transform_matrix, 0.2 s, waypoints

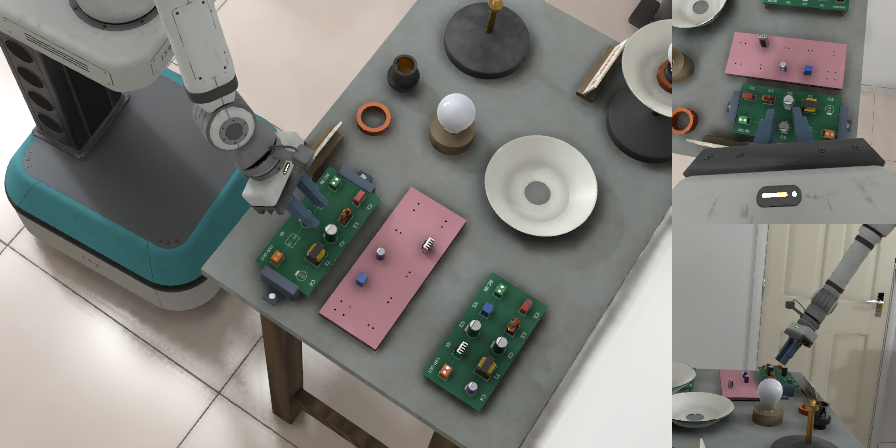R 534 -189 882, 57 8 -82, 15 -99 1, 24. Camera 883 -785 2357, -19 37 -91, 87 50 2
matrix: 0.810 0.150 0.566 0.534 0.127 -0.989 0.081 -0.189 0.572 0.006 -0.820 0.882; gripper: 0.024

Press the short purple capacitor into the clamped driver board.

matrix: 0.818 0.064 0.571 0.577 0.056 -0.998 0.032 -0.183 0.572 0.006 -0.820 0.892
